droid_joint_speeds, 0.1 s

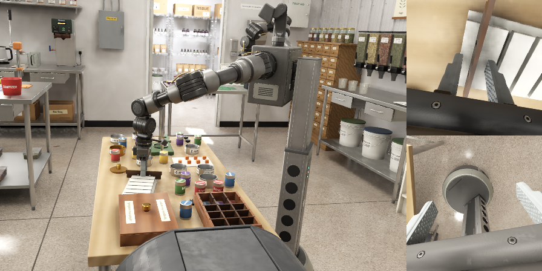R joints 163 56 -143 144 -70 30 -166, 319 -379 383, 0 0 -100, -48 -88 0, 110. L joints 66 67 -93 75 -64 -2 122, 441 591 39, 0 0 -100, -41 91 0, 32. Torso joints 816. Base. Camera -357 1881 625, 37 -89 -26, -92 -40 6

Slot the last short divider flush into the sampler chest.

[0.00, 0.00, 0.00, 0.00, 0.00, 0.00, 0.00, 0.00, 0.00, 0.00, 0.00, 0.00, 0.00, 0.00, 0.00, 1.00, 0.000, 0.000, 0.000, 0.00]
